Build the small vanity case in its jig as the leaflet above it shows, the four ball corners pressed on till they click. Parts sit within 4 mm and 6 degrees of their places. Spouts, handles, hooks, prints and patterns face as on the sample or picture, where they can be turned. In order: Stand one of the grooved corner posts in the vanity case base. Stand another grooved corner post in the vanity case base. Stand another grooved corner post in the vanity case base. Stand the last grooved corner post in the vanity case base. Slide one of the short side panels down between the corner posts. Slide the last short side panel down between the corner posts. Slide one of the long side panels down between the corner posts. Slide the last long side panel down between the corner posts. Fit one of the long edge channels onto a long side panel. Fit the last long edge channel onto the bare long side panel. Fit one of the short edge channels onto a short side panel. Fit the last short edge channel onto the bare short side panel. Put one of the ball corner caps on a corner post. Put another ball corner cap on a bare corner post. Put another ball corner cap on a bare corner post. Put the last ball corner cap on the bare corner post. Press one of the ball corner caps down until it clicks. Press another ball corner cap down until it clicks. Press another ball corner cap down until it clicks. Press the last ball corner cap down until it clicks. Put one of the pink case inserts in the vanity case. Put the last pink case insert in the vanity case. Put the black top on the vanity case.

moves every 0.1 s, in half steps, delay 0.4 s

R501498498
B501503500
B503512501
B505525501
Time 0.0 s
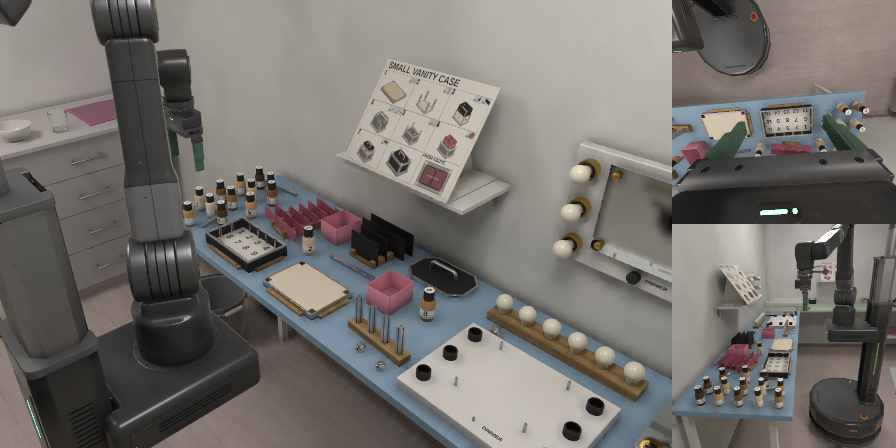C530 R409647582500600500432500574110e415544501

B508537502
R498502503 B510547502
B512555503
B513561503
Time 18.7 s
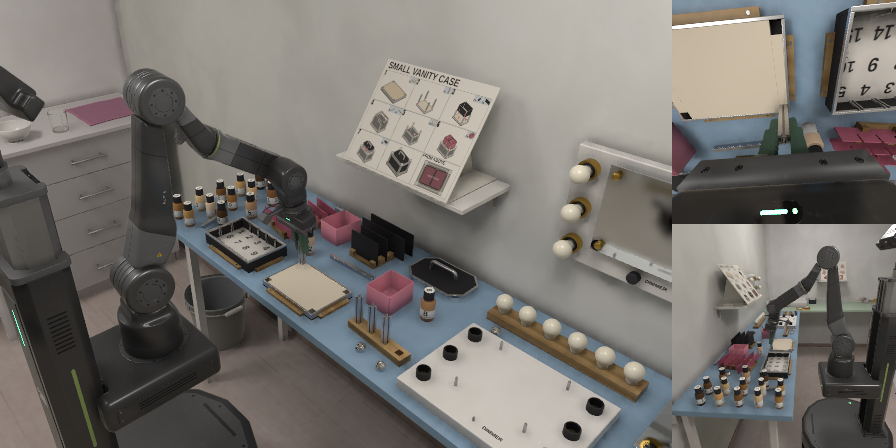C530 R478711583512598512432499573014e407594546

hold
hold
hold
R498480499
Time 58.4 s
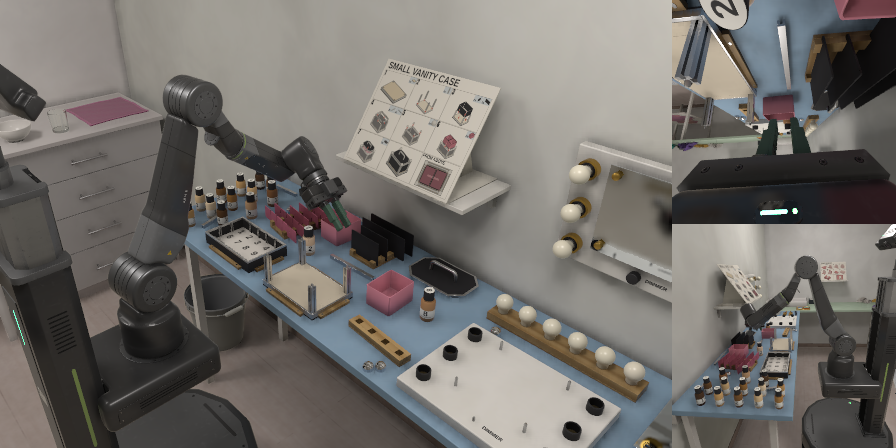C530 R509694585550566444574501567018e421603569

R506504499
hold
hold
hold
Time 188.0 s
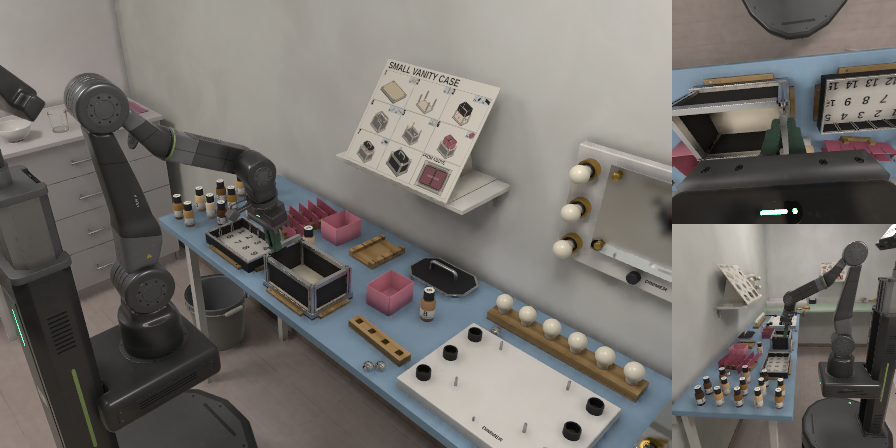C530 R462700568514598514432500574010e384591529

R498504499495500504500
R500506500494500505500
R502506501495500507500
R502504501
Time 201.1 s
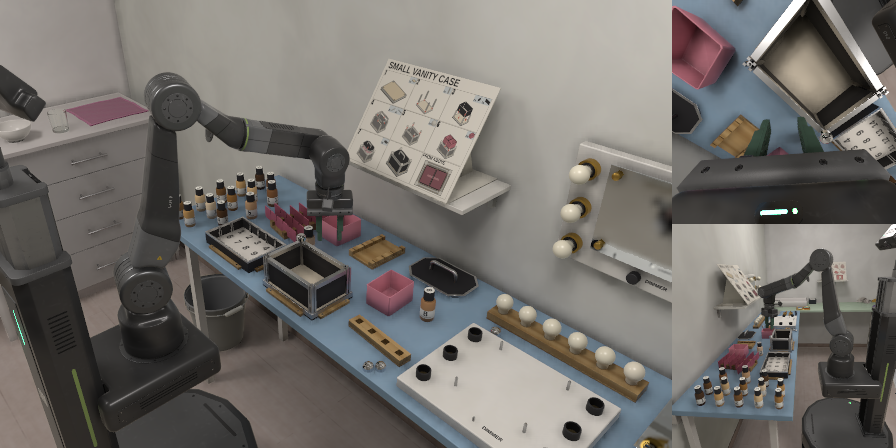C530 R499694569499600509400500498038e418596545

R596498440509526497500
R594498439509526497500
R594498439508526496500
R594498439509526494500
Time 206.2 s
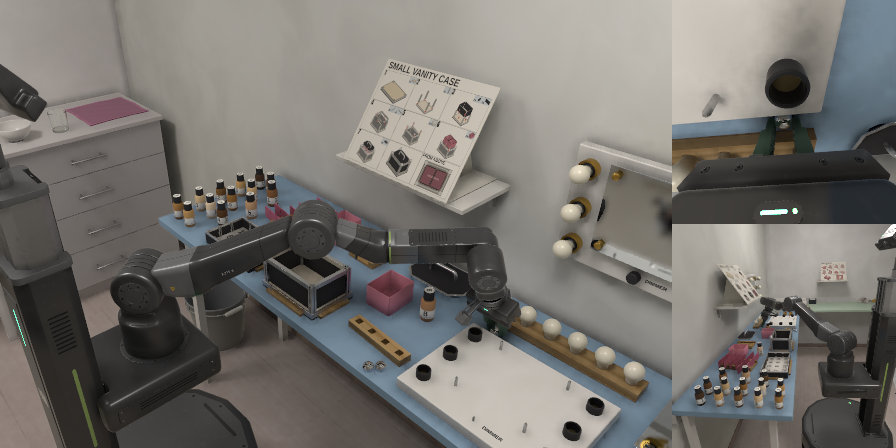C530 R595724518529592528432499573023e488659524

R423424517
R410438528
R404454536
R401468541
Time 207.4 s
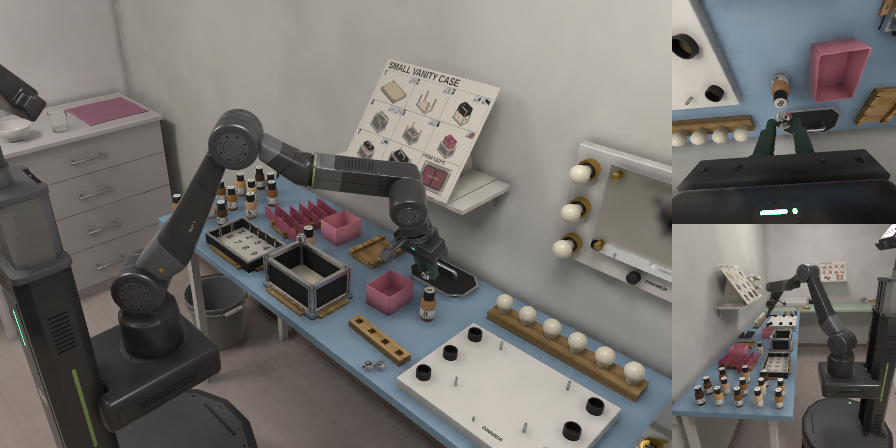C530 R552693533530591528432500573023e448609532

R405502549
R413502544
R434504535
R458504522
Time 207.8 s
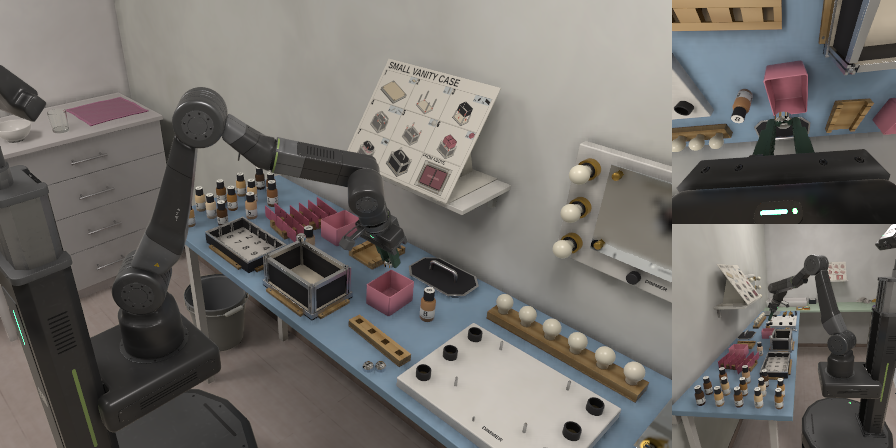C530 R531693544530591528432500574023e430600535

R479504510
hold
hold
R500498500
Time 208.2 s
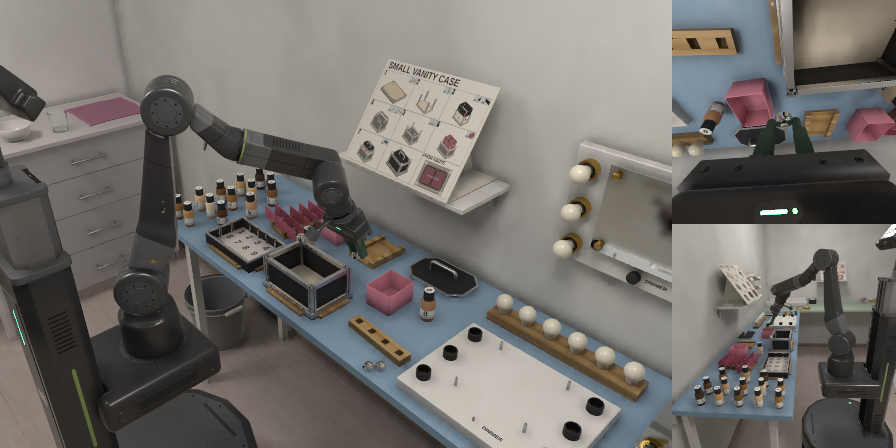C530 R514693553530591527432500574023e415595537

hold
hold
hold
R500500500
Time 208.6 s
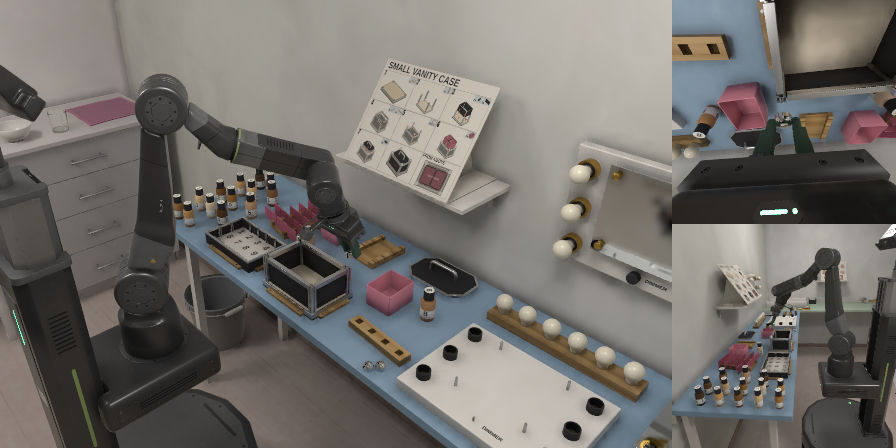C530 R511694554529592528432499573023e413594537

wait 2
R499498502
hold
R495504497
R488516489
R486522488
R489520492
R493518495
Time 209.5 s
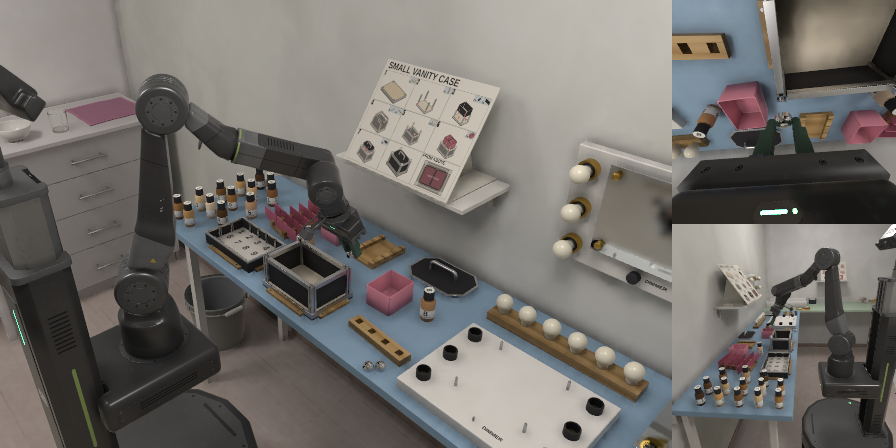C530 R512694555529592528432499573023e413594537

R497514498
R497512500
hold
hold
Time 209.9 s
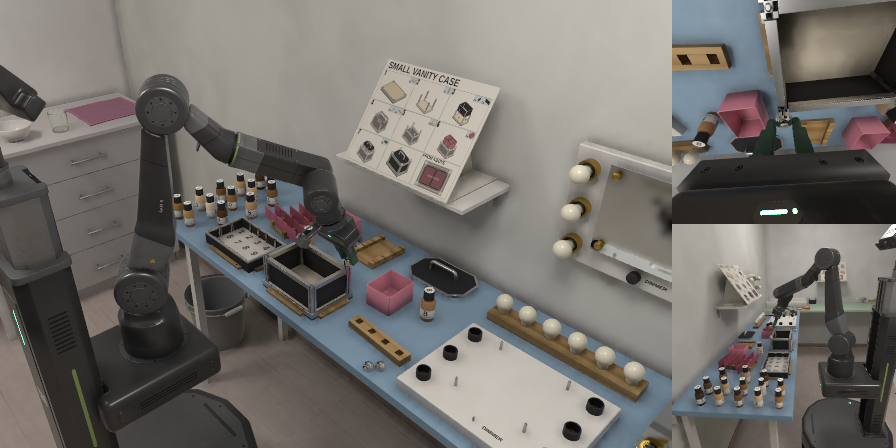C530 R509698552529592528432499573023e414594537

hold
R500498500500500500515
hold
hold
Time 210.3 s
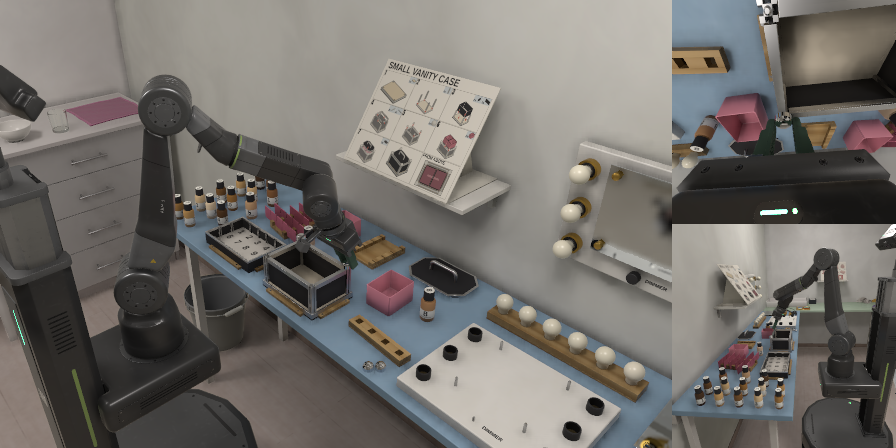C530 R509700552529592528432499573023e415595537

hold
R497500500
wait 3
R500480500
R501464496
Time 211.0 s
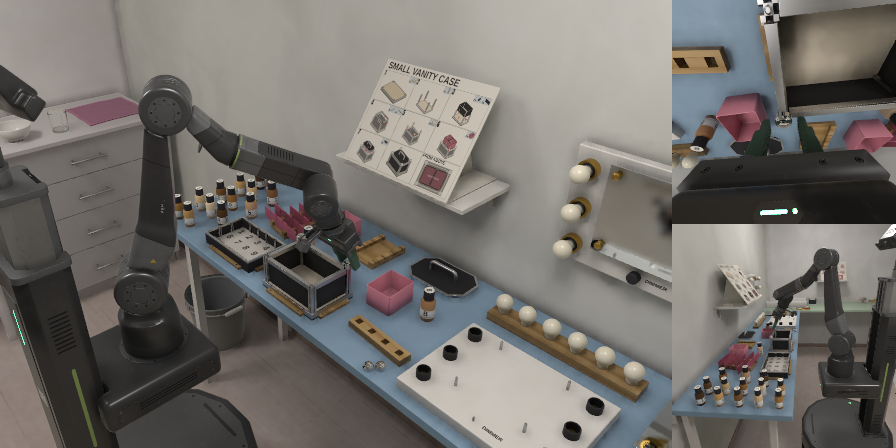C530 R509700552529592528432499573038e415595537

R507466469
R517476437499502502500
R523488414492514509500
R524494407487526515500
R523500404485530519500
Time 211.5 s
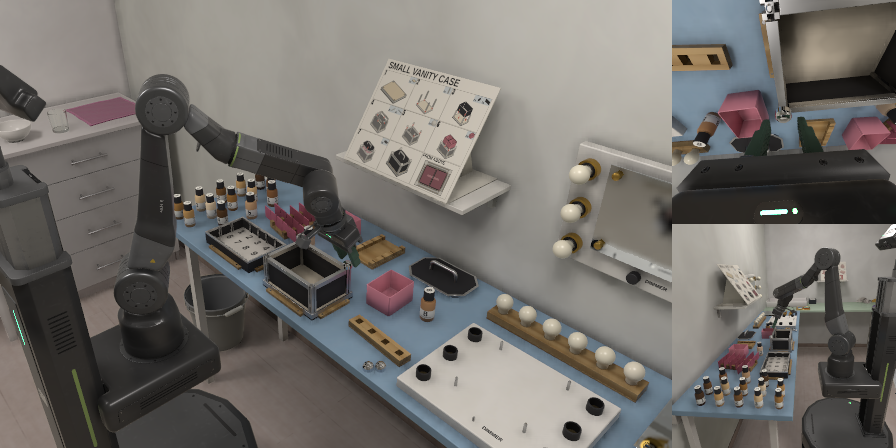C530 R509697552529592528432499573038e413594536

R525500398485530521500
R525502398486530520500
R525504398489530519500
R523510401490532522500
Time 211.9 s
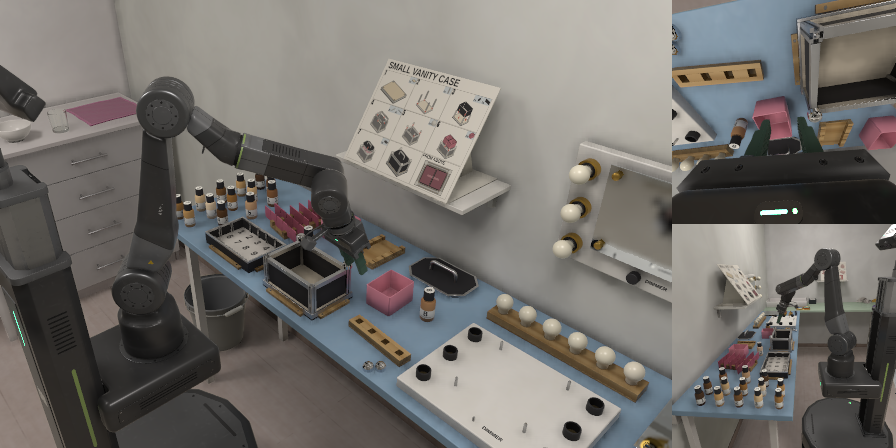C530 R514694536526594521439499580038e417595534

R521516403490534525500
R521528410491526520500
R520540419494518513500
R515554437
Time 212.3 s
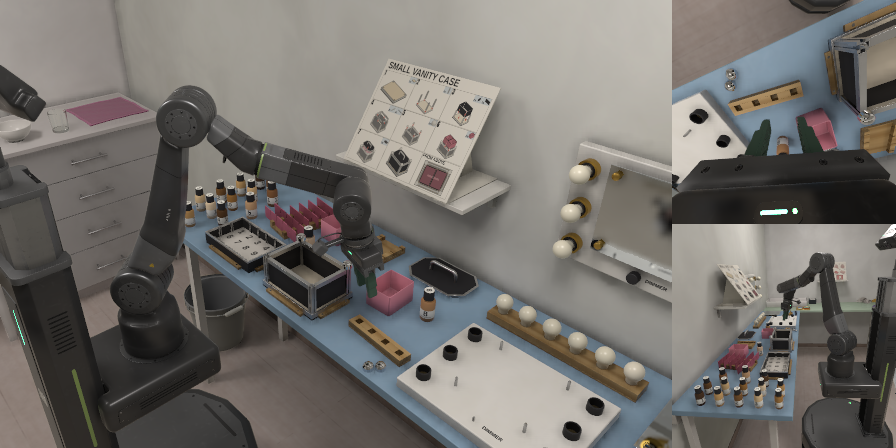C530 R519694514514599507458499591038e428599530

R509562455499502502500
R506554475
R502538490
R498518499
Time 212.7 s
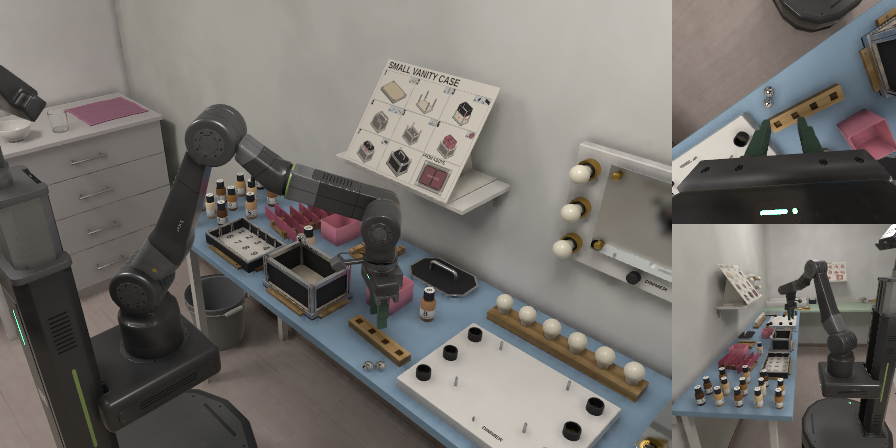C530 R524700494500600501477500597038e443606523

hold
R499500502
hold
R499502502
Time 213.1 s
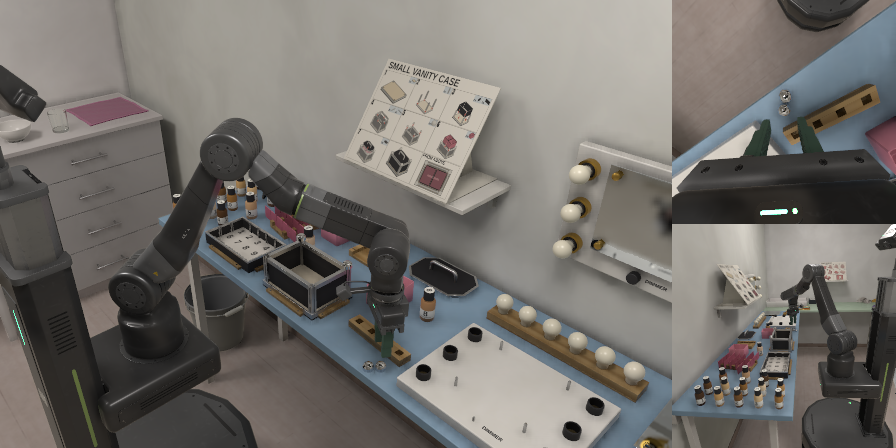C530 R526711488499600500478500597038e450611519

R497514500
R497530500
R497540500
R497542500
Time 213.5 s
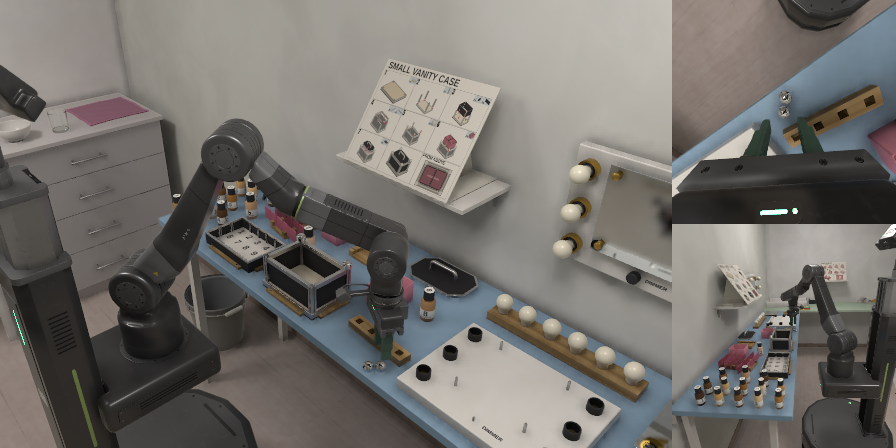C530 R526713488499600500478500597038e450611519

R496538499
R498530499
R498514499
R497504500
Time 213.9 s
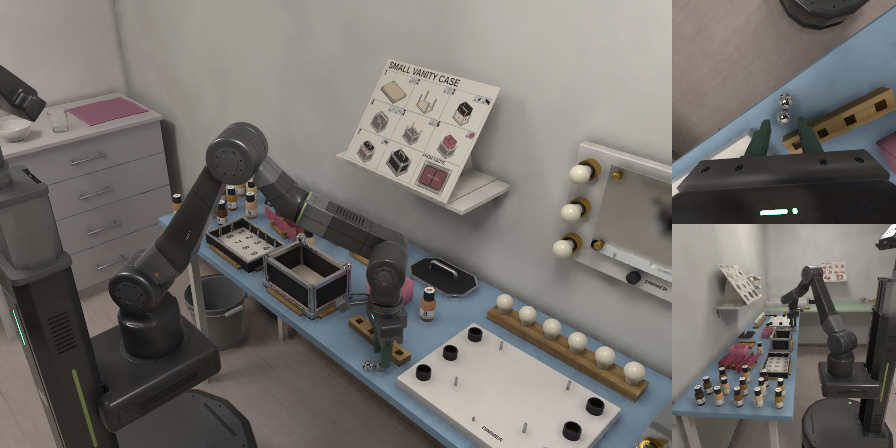C530 R526719488499600500478500597038e452613519

hold
R499498502
R499498502500502500462
hold
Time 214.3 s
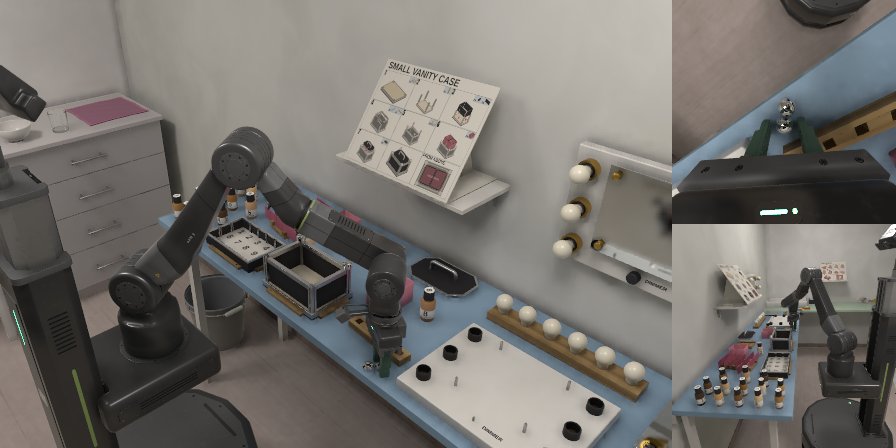C530 R525725488499600500478500597038e455615518

hold
hold
hold
hold
hold
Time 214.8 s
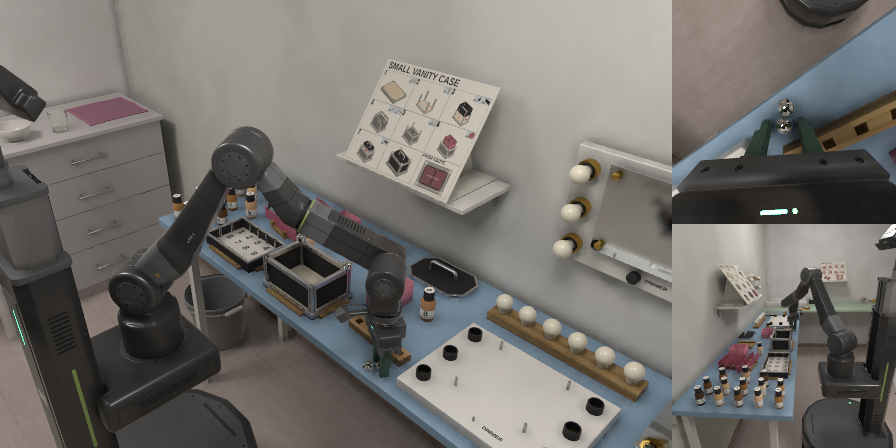C530 R525725488499600500479500598038e455615518

hold
R498480499
R497460500
R496440502
R493428507
R482416522
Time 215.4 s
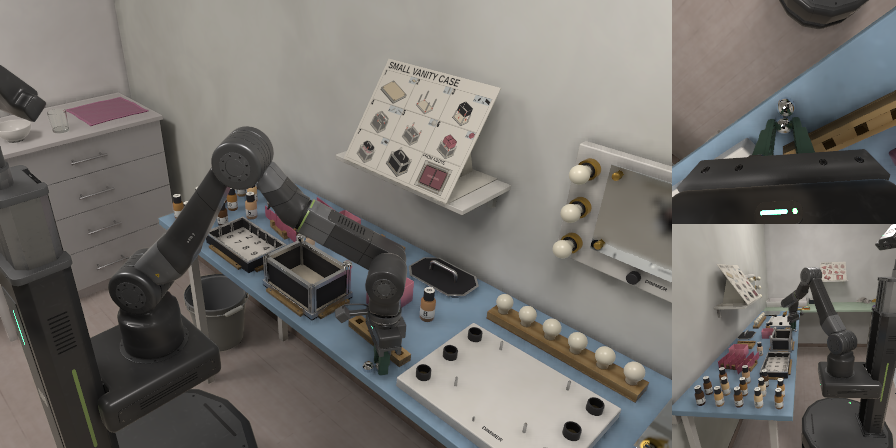C530 R525725488499600500479500598024e455615518

R468414539
R451424556
R442440566
R435456576
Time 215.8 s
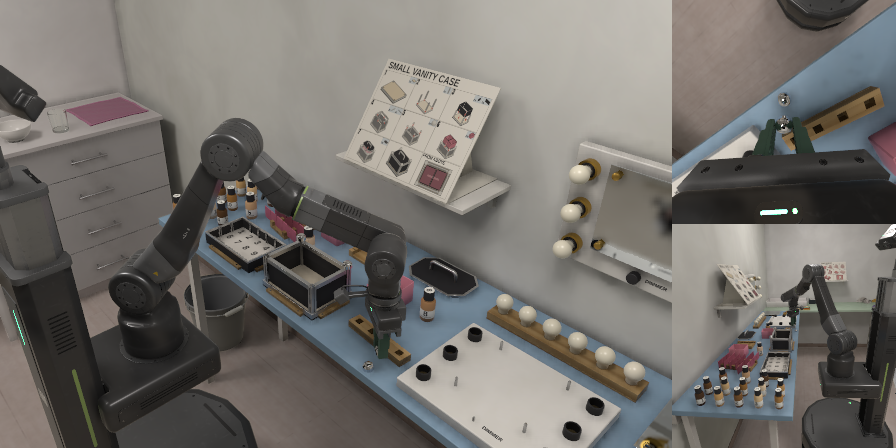C530 R525714488500600500479500598024e450611520

R432470580
R430482580
R428490582
R427496583
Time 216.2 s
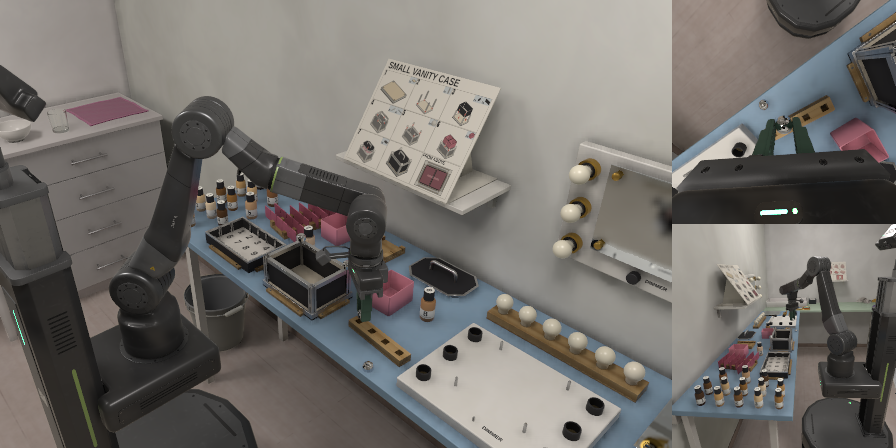C530 R514697501500600500479500598024e435602526

R429498585
R427498583
R427498583
R430498583
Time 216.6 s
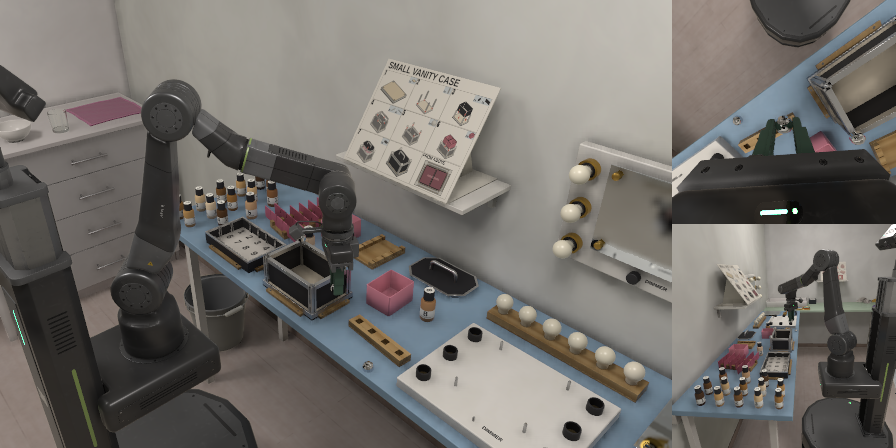C530 R500694519500600500479500598024e419596532

R430500583
R429500585
R430500583
R434502578
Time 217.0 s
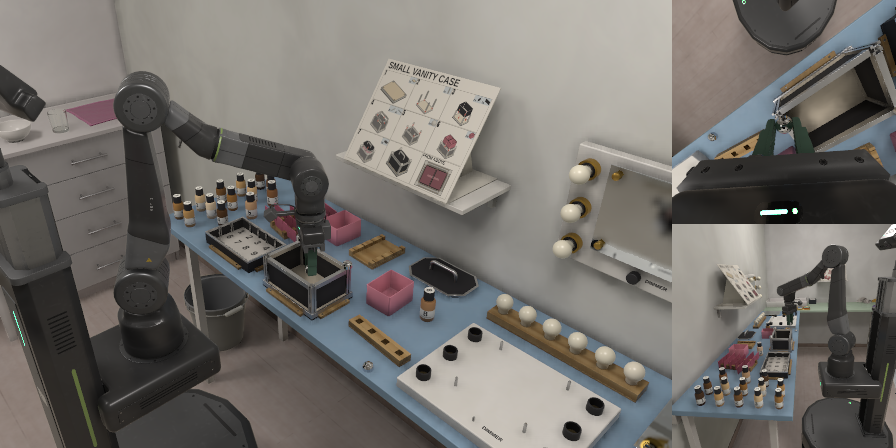C530 R484693536500600500479500598024e404592535

R438504571
R454504556
R471504538
R487504518
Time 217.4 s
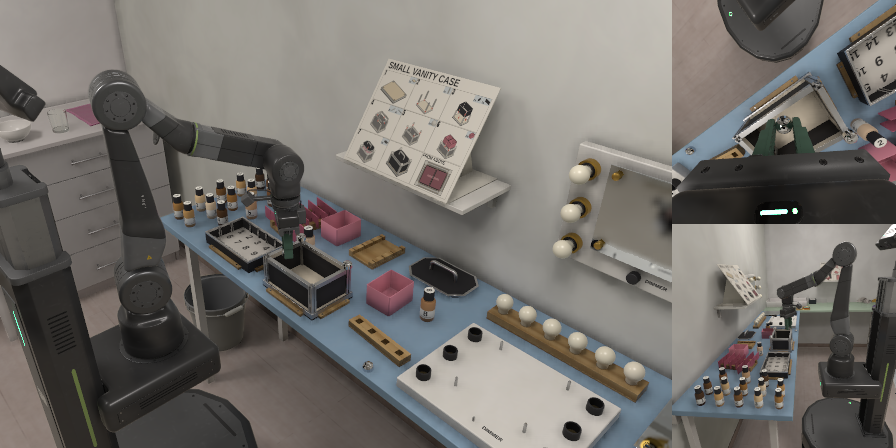C530 R470694554500600499479501598024e392591534

R495502507
hold
hold
hold
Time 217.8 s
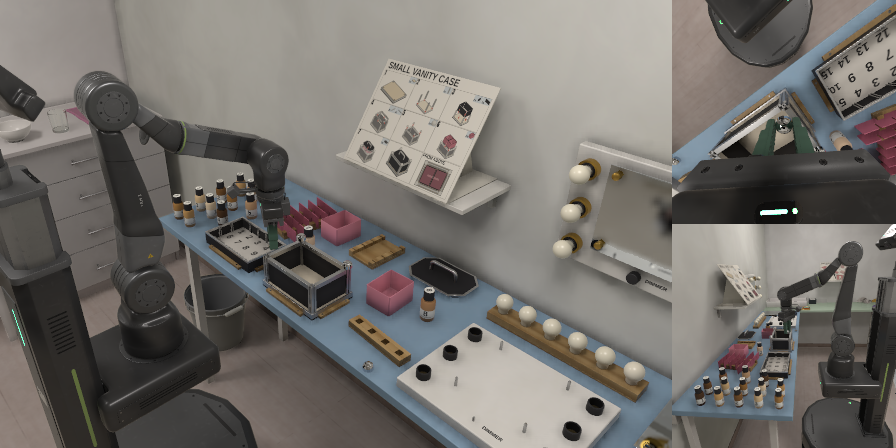C530 R461695564500600500479500598024e388591531

hold
R501500498
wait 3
R490510498
R480520493
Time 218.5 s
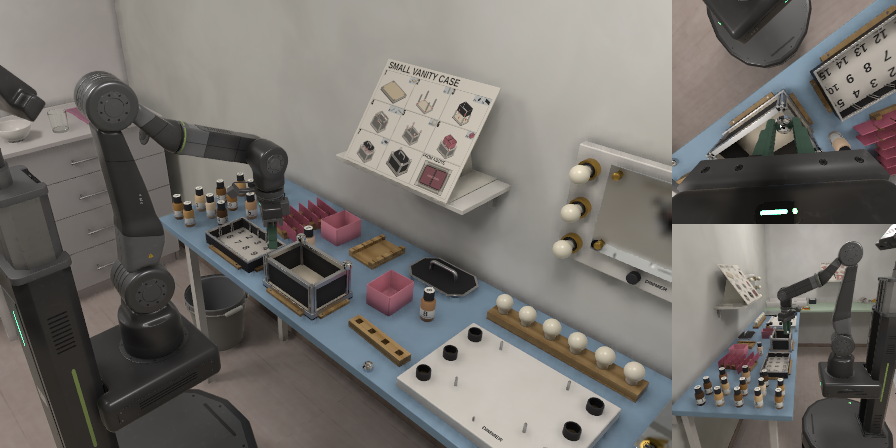C530 R461695565499600500479500598024e388591531

R480522493
R486518495
R494518498
R497516500
hold
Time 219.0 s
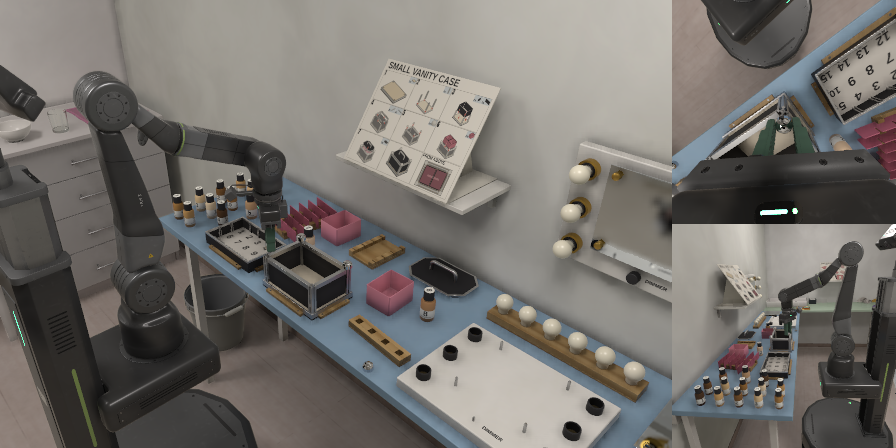C530 R459697564499600500479500598024e387591531

R500502500
hold
hold
R500500500500500500514
